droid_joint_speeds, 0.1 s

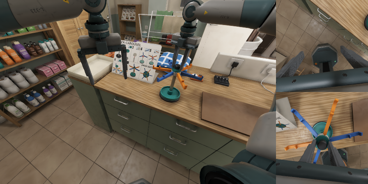R joints -49 126 56 93 -67 90 -83, 595 -415 241, 0 0 -100, -90 -44 0, 42. L joints 113 14 -86 97 -66 97 -95, 522 -17 285, 0 0 -100, 0 -100 0, 128. Torso joints 688. Base. Camera 136 -27 540, 71 -22 -67, -30 -96 0

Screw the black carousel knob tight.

[-0.11, -0.03, 0.17, -0.02, -0.04, 0.08, -2.07, 0.67, 0.00, 0.00, 0.00, 0.00, 0.00, 0.00, 0.00, 0.00, 0.000, 0.000, 0.000, 0.00]
